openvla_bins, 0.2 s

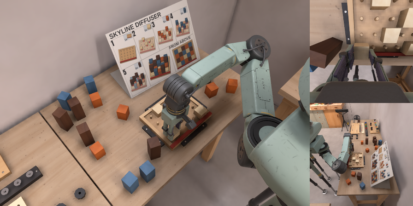R 69 102 926, 0 59 81, 73 -55 40, 39. Base. Camera 1749, 0 -59 -81

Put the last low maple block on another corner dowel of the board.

128 129 130 128 128 128 64 128 128 128
